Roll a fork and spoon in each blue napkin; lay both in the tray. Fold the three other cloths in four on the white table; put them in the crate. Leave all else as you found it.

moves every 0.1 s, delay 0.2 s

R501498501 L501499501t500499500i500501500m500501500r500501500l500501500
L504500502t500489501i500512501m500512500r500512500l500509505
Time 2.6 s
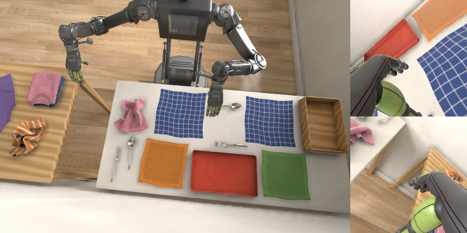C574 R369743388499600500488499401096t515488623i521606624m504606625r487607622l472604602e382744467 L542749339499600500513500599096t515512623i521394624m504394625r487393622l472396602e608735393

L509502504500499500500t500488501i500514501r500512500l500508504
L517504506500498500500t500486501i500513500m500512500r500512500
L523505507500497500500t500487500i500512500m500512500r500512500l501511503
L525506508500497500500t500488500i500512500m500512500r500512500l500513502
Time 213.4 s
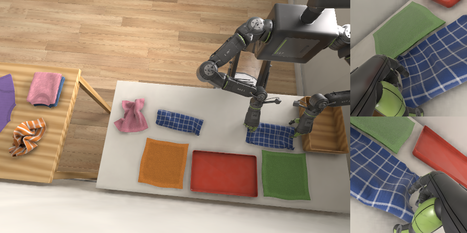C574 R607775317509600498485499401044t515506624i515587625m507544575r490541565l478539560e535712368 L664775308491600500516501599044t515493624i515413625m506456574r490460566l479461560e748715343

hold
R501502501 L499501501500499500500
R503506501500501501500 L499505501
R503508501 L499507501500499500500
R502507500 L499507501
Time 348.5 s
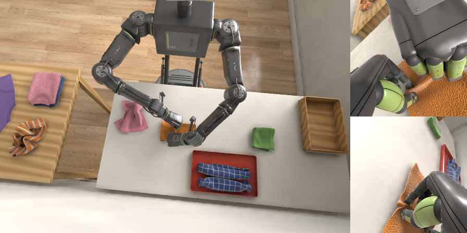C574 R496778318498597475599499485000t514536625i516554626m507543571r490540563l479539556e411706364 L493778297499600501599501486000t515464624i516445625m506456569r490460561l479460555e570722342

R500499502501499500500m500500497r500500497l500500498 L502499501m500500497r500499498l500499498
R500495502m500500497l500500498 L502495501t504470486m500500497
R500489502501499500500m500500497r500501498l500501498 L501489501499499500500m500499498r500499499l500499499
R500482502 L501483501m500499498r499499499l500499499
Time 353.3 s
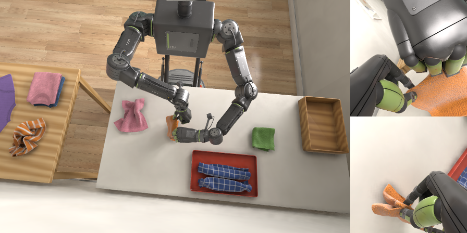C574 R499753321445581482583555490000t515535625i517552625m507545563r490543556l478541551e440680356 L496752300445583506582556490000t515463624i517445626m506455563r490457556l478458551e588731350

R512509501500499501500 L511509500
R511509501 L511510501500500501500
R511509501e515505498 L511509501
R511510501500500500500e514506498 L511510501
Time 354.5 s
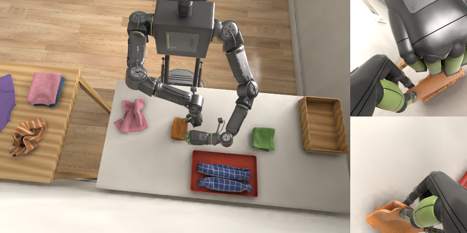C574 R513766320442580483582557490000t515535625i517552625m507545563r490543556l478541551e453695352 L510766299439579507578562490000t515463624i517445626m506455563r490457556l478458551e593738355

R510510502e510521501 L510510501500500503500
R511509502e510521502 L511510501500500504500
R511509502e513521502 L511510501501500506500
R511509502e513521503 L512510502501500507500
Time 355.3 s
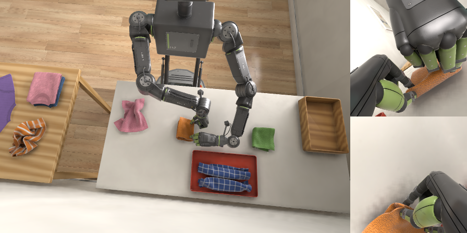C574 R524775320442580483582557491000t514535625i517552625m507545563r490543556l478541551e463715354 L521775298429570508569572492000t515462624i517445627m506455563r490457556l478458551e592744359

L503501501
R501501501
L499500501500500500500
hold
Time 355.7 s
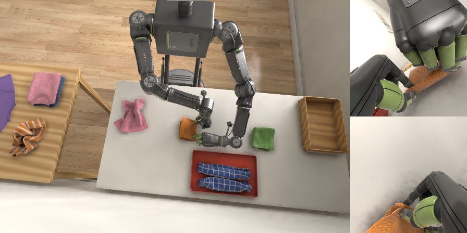C574 R527777320442580483581557490000t514535625i517552625m507545563r490543556l478541551e466715355 L524777298427568508568573492000t514462624i516445627m506455563r490457556l478458551e592744359

Rt505534484i506469483 Lt505469486i507535481
R499499501t504524490i504480490m500500502r500499502l500499501 L500498500500501500500t504479491i505524488m500500503r499501502l500501501
R498498501t501503497i500503498m500500504r500499504l501499505 L499497500t502500498i501501497m500501506r500503506l501501503
R498497501t501488500i499519501m500497507r500497507l501497506 L499497501t501515501i499485499m500501510r500502506l501502507
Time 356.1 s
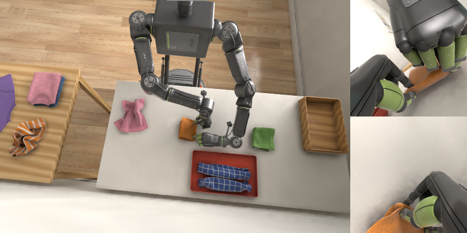C574 R527777320442580483581557490000t514535625i517553625m507545563r490543556l478541551e466716355 L524777299427568508568573492000t514462624i516445627m506455563r490457556l478458551e592744359

R499497501t501485500i498520500m499499508r500498507l500499506 L499496501500500499500t501518501i499483499r500501505l500502505
R499496501499501499500t502484500i499518499r500499505 L500495501t501517501i499483499m500500505
R499495501499500498500t500493500i499507500m500501504r500500502l500500503 L500496502500500498500t500515501i499493500r500500502l500500502
R500495501500500497500t500499500i500503500r500500502 L500497502500500497500t500513500i500499500r500500502
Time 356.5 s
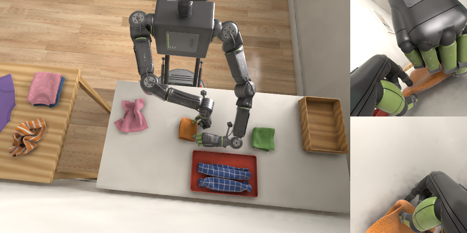C574 R527776320442580483582557491013t515527624i516567626m507543570r490540563l479539557e466715354 L524776298428568509568573491011t515470624i515433625m507456572r490459562l479460556e592744358

R500495500500500497500i500499500 L501497501500500497500t500511501i500502501r500500502l501500502
R500496500500500498500t500502500i500498500 L501497501500500496500i500502500r500500502
R501495501500500498500i500498500 L502496501499500495500t499507501
R503494501499500496500 L503495502499500495500l500500501
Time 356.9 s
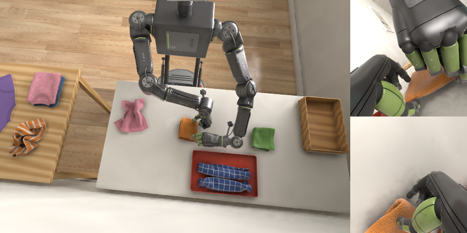C574 R527775320445582482583554490024t515520624i515574625m507544574r490540566l479539560e464715354 L524774298430570509570571491024t516480623i515426625m507456574r490459565l478461558e593742358

R504492500499500495500 L504493501499500495500t499504500
R505490500499500494500 L505489500499500493500t499501500
R506487501499500491500 L506486500499500490500t500495500
R506484501499500488500 L507483501499500486500t500493500
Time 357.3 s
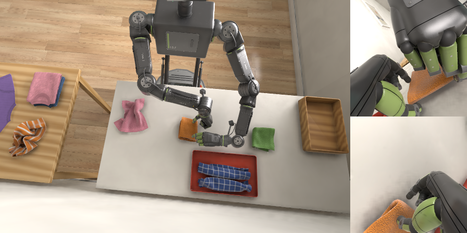C574 R529773319449584482586550490022t515521624i515573625m507544574r490540566l479539560e462715354 L526773298435575508575566491029t515486624i515427625m507456574r490459566l479461560e596740359

R506482502499500487500 L506480500498500484500
R504479504499501485500e479496498 L504477500498500483500t500496500
R502478505499501484500e474491498 L502476501498500482500
R500476506498500484500e473493499 L500475501498500482500
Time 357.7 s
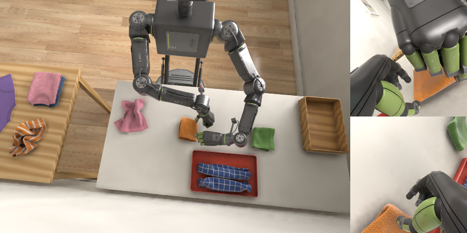C574 R532767319463591480593535489022t515521624i515573625m507544574r490540566l479539560e457715353 L530767298450587506586550489024t515481624i515427625m507456574r490459566l479461560e602733358

R499477507498500485500 L499476501498500483500
R499485505499500491500 L498485501499500489500
L499494501
L500499501
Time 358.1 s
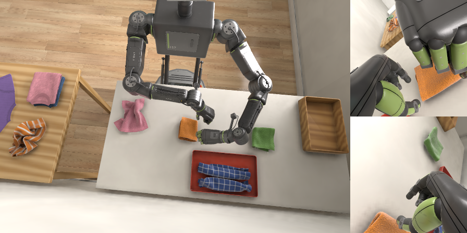C574 R534757321485596477598513488022t515521624i515573625m507544574r490540566l479539560e445712353 L531758297474597503596526488022t515479624i515427625m507456574r490459566l479461560e603722354

hold
R499499502500500499500 B500499500
B499492500
R498499501500500500500 B496479500
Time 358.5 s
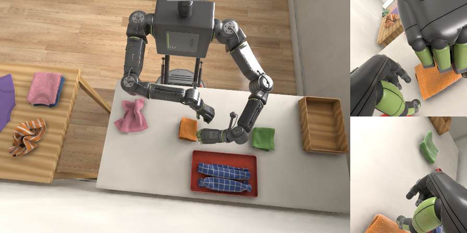C574 R534756322487596477599510488022t515521624i515573625m507544574r490540566l479539560e444713353 L531757297478597503597522488022t515479624i515427625m507456574r490459566l479461560e603721354

B493464500
R494497502 B491451500
B490444500
B489443500
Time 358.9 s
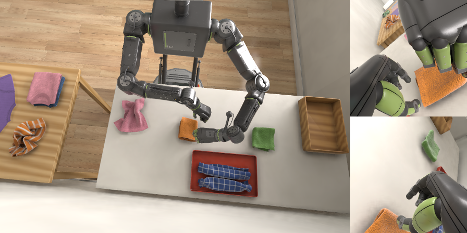C574 R525757325487597477599511488022t515521624i515573625m507544574r490540566l479539560e430713358 L522757300477597503597523488022t515479624i515427625m507456574r490459566l479461560e590721358

B490446500
B491454500
B494466500
B496481499
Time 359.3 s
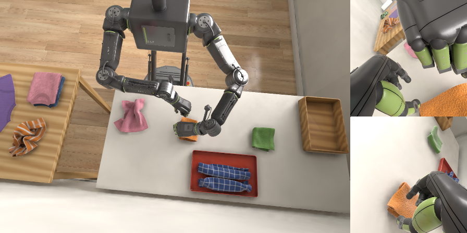C574 R502756332488597477599510488022t515521624i515573625m507544574r490540566l479539560e413713363 L499756307478598503597522488022t515479624i515427625m507456574r490459566l479461560e572721363

hold
hold
hold
hold
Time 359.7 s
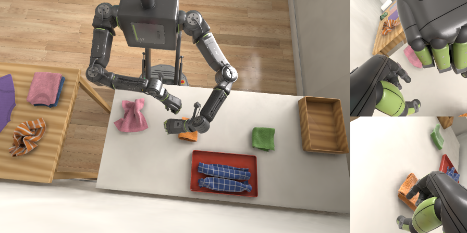C574 R493756335488597477599510488022t515521624i515573625m507544574r490540566l479539560e404713366 L490756310478598503597522488022t515479624i515427625m507456574r490459566l479461560e562721366

hold
hold
hold
hold
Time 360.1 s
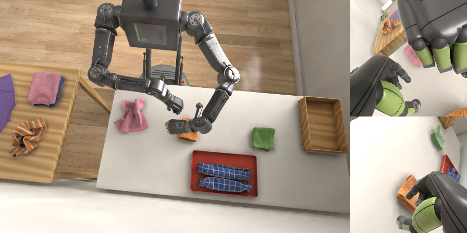C574 R494756334487597477599510488022t515521624i515573625m507544574r490540566l479539560e403713366 L491756310478597503597523488022t515479624i515427625m507456574r490459566l479461560e563721366

hold
hold
R491498501501502499500t500504500i500496500 Lt500497500i500502500
R482498502503504498500 Lt501487498i502512498m500500499r500500498l500500498
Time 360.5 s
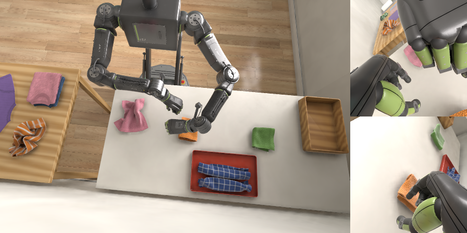C574 R494756334487597477599510488022t515521624i515573625m507544574r490540566l479539560e404713366 L491756310478597503597523488022t515479624i515427625m507456574r490459566l479461560e563721366

R472498502506506496500t499500500i500499500 Lt500495499i500505499m499500500r500501500l501500500
R466497502508507495500t500507499i501493499m500500499r500500499l500500499 Lt501485496i502515496m500500498r500500498l501500498
R463497502508508495500t500499500i500501500m499500500r499500500l501500500 Lt500498500i500501500m500500501r500500501l500500501
R462498502508508496500t501508499i501493499m500500499r500500499l500500499 L498499501t501491498i501508498m500500498r500500498l500500498
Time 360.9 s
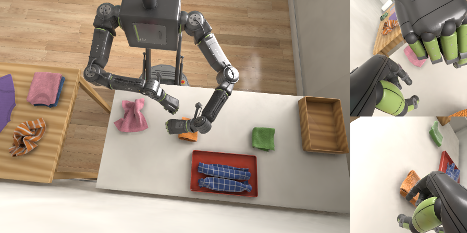C574 R487756335489598482598508483017t515524624i515570625m507544574r490540566l479539560e397714368 L491756310478597503597523488010t516470623i516435624m506456573r490459565l479461559e563721366

R463497502508508496500t500499500i499501500m500500501r500500501l501500500 L494499502500498499500t499510503i498491503m500500502r500500502l500500501
R463497502508508496500t500506499i500494499m500500499r500500499l500500499 L489500502500496498500t499509502
R462498502508508496500t499496501i499503501m500500501r500500501l500500501e467502516 L482500502499494496500r500500502
R462498502508508496500 L476501502499493495500
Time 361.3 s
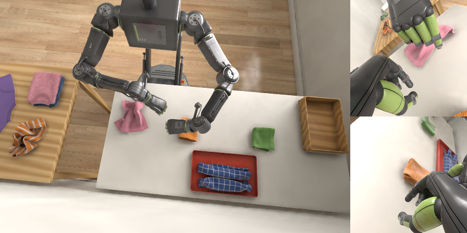C574 R472755336495600495596503472010t516529624i516565625m506543573r490540566l479539559e382717373 L490757310478598503597522489002t516465623i516440623m506457572r490460564l479461558e562721366

R463499500507509496500t500496501 L474501503500493495500
R463501497506510497500 L474502503500492495500
R465502493503511498500 L474502503500492495500
R466504490500511500500 L475503503500492496500
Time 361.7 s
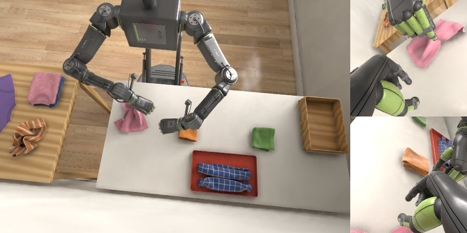C574 R456755338502600506592500460015t515526625i515568625m506543574r490540566l478539560e368718381 L481758311484599501599516498015t515474624i515432626m506456574r490460566l479461559e560720364

R467504488498512502500 L475503504500492497500
R468505486498512502500 L475504505500492497500e488494492
R468505486498512502500 L474504505500492497500e486495492
R468506486497512502500 L475504504500492497500e484498492
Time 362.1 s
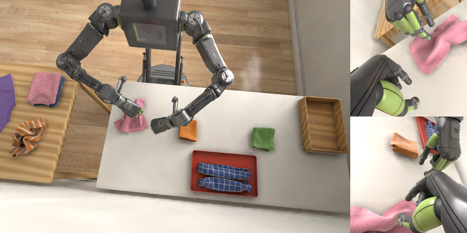C574 R441757334504600507584500445015t515526625i515568625m506543574r490540567l478539560e359719388 L470759312491600500599509510015t515474624i515432626m506456574r490460566l479461559e555720362

R468505486497512502500 L475505504500492498500e484499493
R468506487498512502500 L476504504500492498500
R468505486498513502500 L476505505500492497500
R470507487498512502500 L478507505500492497500
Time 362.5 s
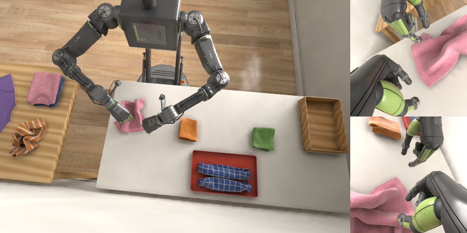C574 R425760327502600502571500430015t515526625i515568626m506543574r490540567l478539560e352719395 L458762314496600499597504523015t515474624i515432626m506456574r490460566l479461559e547717358

R474512489498509501500 L481512504500495498500
R478518492499506501500e495503507 L485515503500498500500
R485519495499503501500e498504504 L490516502
R493515497e500505502 L495512501
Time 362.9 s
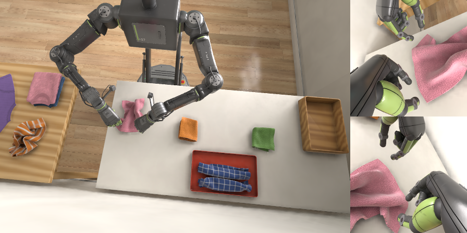C574 R414763322501600500560499420015t515526625i515568626m506543574r490540567l478539560e350719399 L450766316500600500595500532015t515474624i515432626m506456574r490460566l479461559e541718356

R498508499 L498505501
R501503501500500500500
hold
R501498501
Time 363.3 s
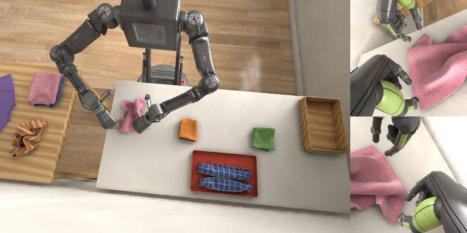C574 R409770320500600499558499419015t515526625i515568626m506543574r490540567l478539560e349721400 L446771316499600500595501532015t515474624i515432626m506456574r490460566l479461559e538721356

hold
hold
R501498501 L502499501
hold
hold
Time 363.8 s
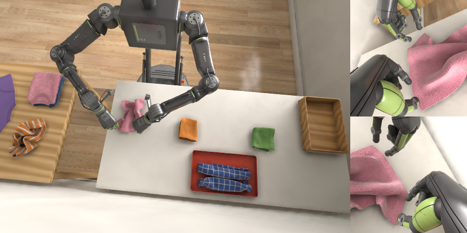C574 R409770320501600499558499418015t515526625i515568626m506543574r490540567l478539560e349721400 L447771316499600500595501532015t515474624i515432626m506456574r490460566l479461559e538721356

R501498501
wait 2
R502504500 L501504501500499500500
R503514500500498501500 L502512500500498500500
R503520500500497501500 L502517500500498500500
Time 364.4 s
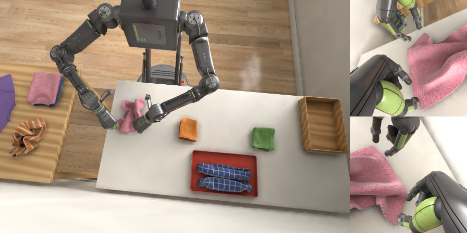C574 R409770320501600499558499418015t515526625i515568626m506543574r490540567l478539560e349721400 L447771316499600500595501532015t515474624i515432626m506456574r490460566l479461559e539721356

R501518500 L501516501
R501512501 L501511501
R501507502 L501506501
R501504502 L501505501
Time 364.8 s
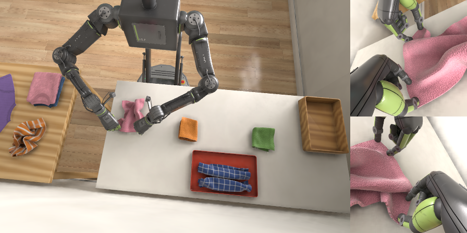C574 R410778319500600500560500420015t515526625i515568626m506543574r490540567l478539560e351724400 L447778316499600500594501534015t515474624i515432626m506456574r490460566l479461559e538724357

R501505501 L501505501500500500500i500499500
R500504501501500500500 Lt501500500
Rt501499500 L502504501
hold
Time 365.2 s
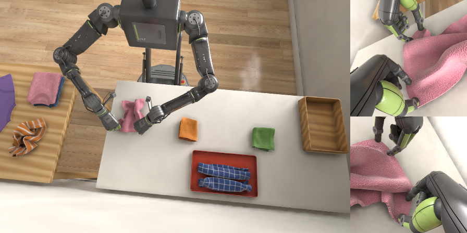C574 R410778320500600499560499420015t514525625i515568625m506543574r490540567l478539560e351724400 L447778316498600499594502535015t515475624i515433625m506456574r490460566l479461559e538725357

hold
Ri500501500
Li500498500
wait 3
Rt500505500i500496500 L501504501t500496500i499503500
R501503501 L500504501i500503500
Ri500496500 L500503501t500495500i500504500
R501504500t500505500i500495500 L500504500t500495500i500504500
R501504500t500505500i500495500 Lt500495500i500504500
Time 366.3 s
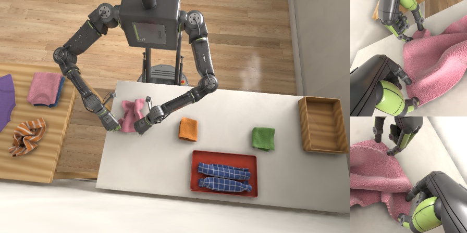C574 R410778319500600499560499420013t515527624i515566625m506543574r490540567l478539560e351724400 L447778316499600499594502535013t514473624i515433625m506457574r490460566l479461559e538725357

R501503500i501495500 L500504501t500495500i500504500
Rt501506500i501494500 Lt501495500i501505500
R501504500t501506500i501494500 L500504501t501495500i501505500
Rt500506500i500494500 L500504501t501494500i501505500
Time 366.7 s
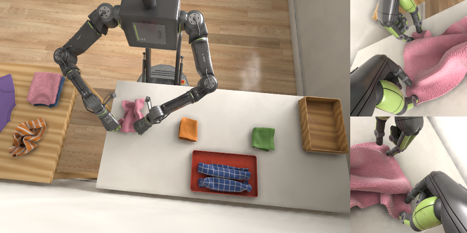C574 R410778319500600499560499420007t514531625i515562626m506543574r490540567l478539560e352725399 L446778316499600499594502535008t514469625i515436625m506457574r490460566l479461559e537725357

R501503501t500506500i500493500 L500504501t501494500i501506500
R501504501t500507499i501493499 Lt500494500i500506500
R501504501t500508499i501492498 L501504501t500494500i500507500
Rt501510497i501492497r500500499l501500499 Lt500493500i501508499
